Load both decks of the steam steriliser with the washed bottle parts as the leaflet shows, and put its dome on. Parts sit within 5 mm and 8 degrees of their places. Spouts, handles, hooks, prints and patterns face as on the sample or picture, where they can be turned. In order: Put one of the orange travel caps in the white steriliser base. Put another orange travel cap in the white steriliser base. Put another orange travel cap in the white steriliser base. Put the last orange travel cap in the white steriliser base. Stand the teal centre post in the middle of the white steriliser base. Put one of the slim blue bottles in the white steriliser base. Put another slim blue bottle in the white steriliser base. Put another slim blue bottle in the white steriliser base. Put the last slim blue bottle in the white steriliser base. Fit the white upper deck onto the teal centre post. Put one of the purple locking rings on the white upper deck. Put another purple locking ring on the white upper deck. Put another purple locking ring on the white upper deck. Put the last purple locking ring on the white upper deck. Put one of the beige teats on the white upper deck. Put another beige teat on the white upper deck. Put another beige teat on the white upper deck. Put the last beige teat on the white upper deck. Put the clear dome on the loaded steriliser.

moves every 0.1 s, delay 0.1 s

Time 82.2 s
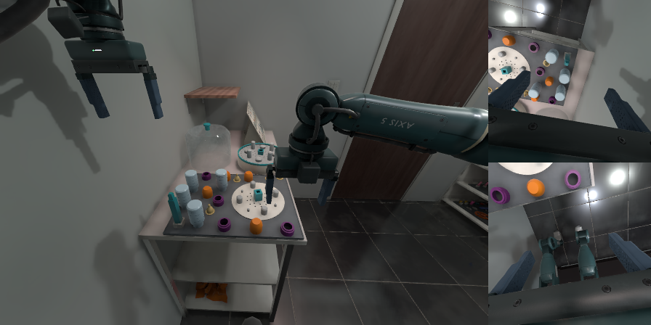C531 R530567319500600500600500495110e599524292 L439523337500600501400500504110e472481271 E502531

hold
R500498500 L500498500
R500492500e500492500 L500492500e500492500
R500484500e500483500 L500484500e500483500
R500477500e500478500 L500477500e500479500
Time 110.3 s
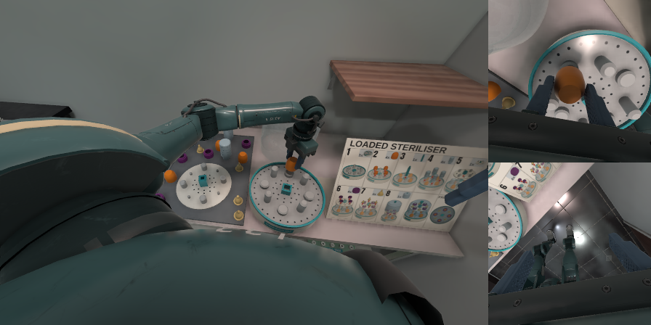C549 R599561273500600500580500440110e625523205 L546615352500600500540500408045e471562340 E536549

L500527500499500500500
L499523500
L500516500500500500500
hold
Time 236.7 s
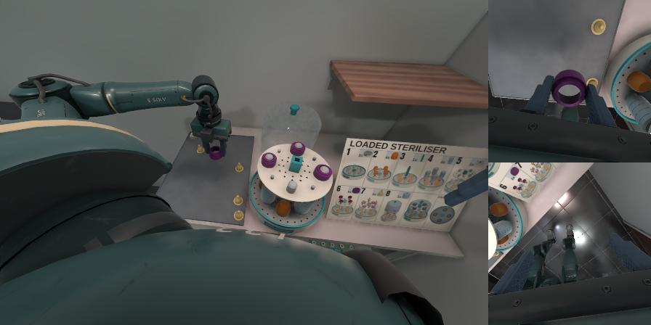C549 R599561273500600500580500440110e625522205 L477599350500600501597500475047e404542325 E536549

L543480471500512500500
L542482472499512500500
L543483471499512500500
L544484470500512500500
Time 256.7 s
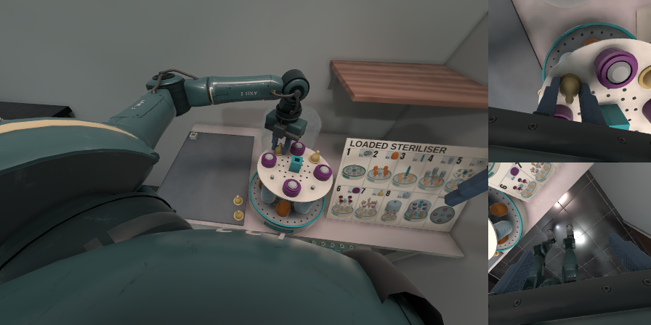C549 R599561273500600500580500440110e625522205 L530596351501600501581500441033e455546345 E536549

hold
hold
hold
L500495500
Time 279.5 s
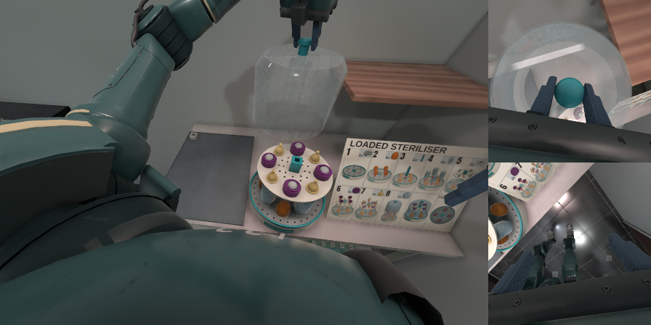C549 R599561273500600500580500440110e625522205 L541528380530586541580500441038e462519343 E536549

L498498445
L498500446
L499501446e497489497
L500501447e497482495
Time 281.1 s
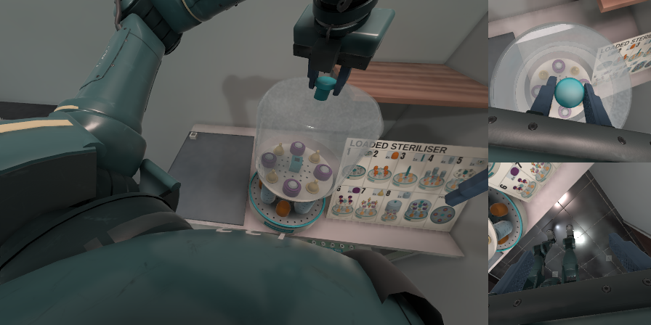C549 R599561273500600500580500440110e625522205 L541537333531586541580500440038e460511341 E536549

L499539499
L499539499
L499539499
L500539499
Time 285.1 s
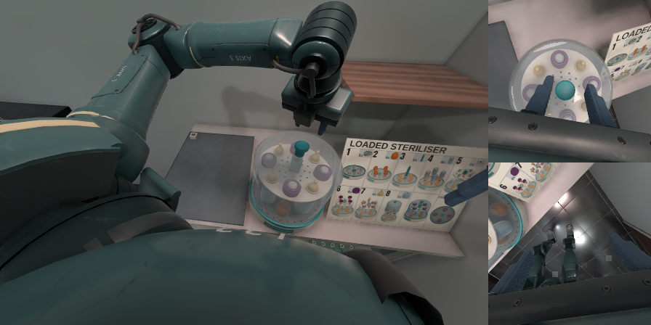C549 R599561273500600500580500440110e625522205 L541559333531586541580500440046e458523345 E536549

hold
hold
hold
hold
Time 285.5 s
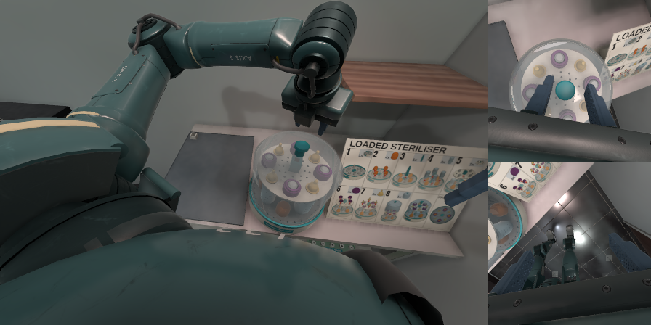C549 R599561273500600500580500440110e625522205 L541559333531586541580500440046e458523345 E536549

hold
hold
hold
hold
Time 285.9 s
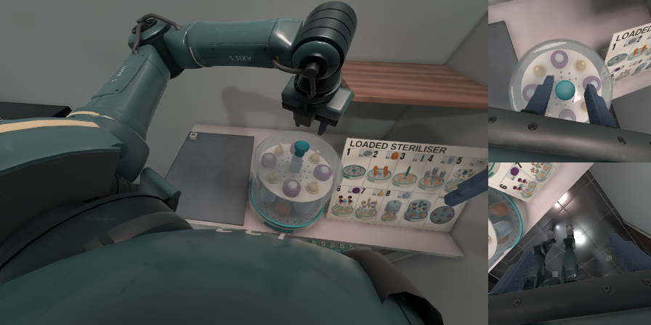C549 R599561273500600500580500440110e625522205 L541559333531586541580500440046e458523345 E536549

hold
hold
hold
hold
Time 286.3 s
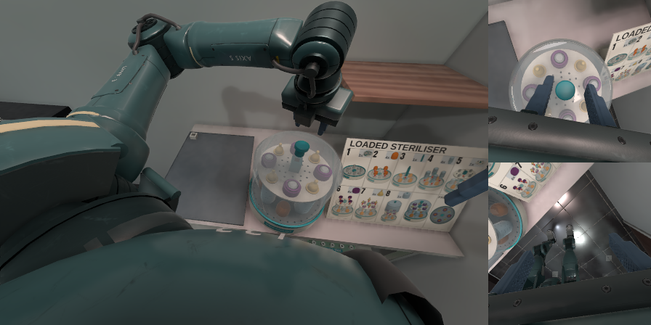C549 R599561273500600500580500440110e625522205 L541559333531586541580500440046e458523345 E536549

done
